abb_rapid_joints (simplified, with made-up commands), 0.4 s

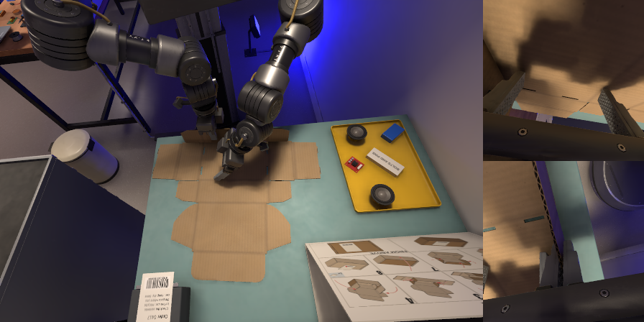R joints 93 9 -119 103 -61 -4 113, 465 -90 894, 3 -1 -100, -94 35 -3, 3. L joints 77 -5 -107 48 -47 29 41, 557 -99 871, -20 -54 -82, 94 -35 -1, 99. Torso joints 801. Base. Camera 944 -91 1522, -49 8 -87, 31 95 -9
T_ROB_R: MoveAbsJ [93.4,8.7,-119.5,103.0,-61.5,-4.4,113.0], v10, fine, tool0;
T_ROB_R: g_MoveTo 2.7;
T_ROB_L: MoveAbsJ [77.3,-5.2,-107.5,48.3,-47.4,29.2,41.3], v10, fine, tool0;
T_ROB_L: g_MoveTo 99.0;
Set_torso [800.7];
Set_base [0.0,0.0,0.0];

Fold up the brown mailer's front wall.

T_ROB_R: MoveAbsJ [94.0,12.7,-119.4,108.2,-58.8,-6.7,108.6], v60, fine, tool0;
T_ROB_R: g_MoveTo 0.0;
T_ROB_L: MoveAbsJ [81.5,3.2,-103.3,57.5,-49.5,23.9,43.5], v200, fine, tool0;
T_ROB_L: g_MoveTo 57.8;
